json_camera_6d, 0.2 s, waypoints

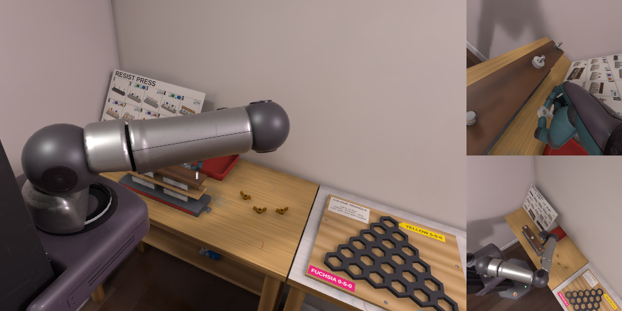R -156 48 1043, -8 82 56, -96 -21 17, 10, tips 18 29 106, 18 62 108, 6 45 63, -10 42 56, -22 41 51. Base. Camera 700, 8 -83 -56
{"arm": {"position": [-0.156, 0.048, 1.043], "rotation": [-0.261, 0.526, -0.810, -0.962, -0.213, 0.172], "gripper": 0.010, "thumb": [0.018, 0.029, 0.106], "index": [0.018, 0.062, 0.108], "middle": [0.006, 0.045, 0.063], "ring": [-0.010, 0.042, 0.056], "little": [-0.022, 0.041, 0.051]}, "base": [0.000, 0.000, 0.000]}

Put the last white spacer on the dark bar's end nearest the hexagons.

{"arm": {"position": [-0.145, 0.018, 1.003], "rotation": [-0.422, 0.482, -0.768, -0.903, -0.300, 0.308], "gripper": 0.000, "thumb": [0.018, 0.030, 0.105], "index": [0.018, 0.057, 0.106], "middle": [0.007, 0.044, 0.064], "ring": [-0.010, 0.043, 0.056], "little": [-0.021, 0.041, 0.051]}, "base": [0.000, 0.000, 0.000]}
